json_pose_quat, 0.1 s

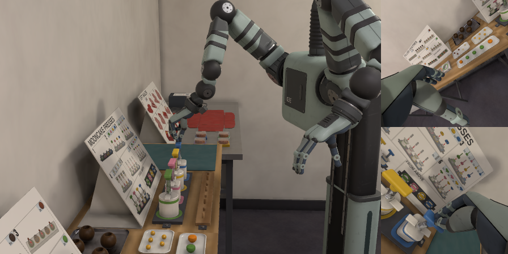R 464 -221 147, 1 0 -100, 94 -33 1, 0, tips 12 34 105, 20 41 105, 5 42 105, -8 34 55. L 307 471 273, 0 0 -100, -100 0 0, 81, tips 13 10 103, 18 -89 104, 3 -89 105, -11 -90 102. Base. Camera 805 1329 625, -23 -94 -26, -97 25 -2
{"right": {"position": [0.464, -0.221, 0.147], "rotation": [0.001, 0.815, 0.580, 0.003], "gripper": 0.000, "thumb": [0.012, 0.034, 0.105], "index": [0.020, 0.041, 0.105], "middle": [0.005, 0.042, 0.105], "ring": [-0.008, 0.034, 0.055]}, "left": {"position": [0.307, 0.471, 0.273], "rotation": [0.001, 0.707, -0.707, 0.000], "gripper": 0.081, "thumb": [0.013, 0.010, 0.103], "index": [0.018, -0.089, 0.104], "middle": [0.003, -0.089, 0.105], "ring": [-0.011, -0.090, 0.102]}, "base": [0.000, 0.000, 0.000]}

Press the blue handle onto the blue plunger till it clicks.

{"right": {"position": [0.463, -0.221, 0.135], "rotation": [0.000, 0.815, 0.580, 0.002], "thumb": [0.015, 0.052, 0.097], "index": [0.018, 0.033, 0.102], "middle": [0.004, 0.033, 0.100], "ring": [-0.008, 0.034, 0.053]}, "left": {"position": [0.306, 0.472, 0.273], "rotation": [0.002, 0.707, -0.707, 0.000]}}
